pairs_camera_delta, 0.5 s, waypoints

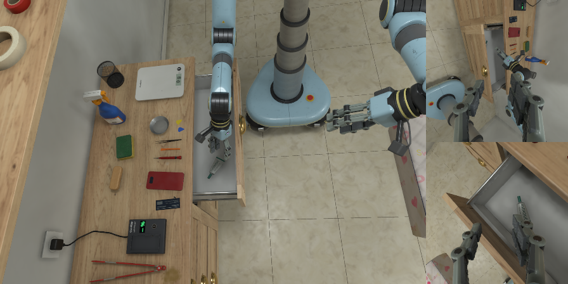R 29 41 1116, 3 73 69, -68 -49 55, 50. L 308 -39 731, -57 24 78, -81 -32 -49, 42. Camera 1878, -17 -36 -92

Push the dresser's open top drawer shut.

R: position x=+72 y=+29 z=-37 rotation rx=-10.8 ry=+26.5 rz=+20.6 | L: position x=+0 y=+0 z=+0
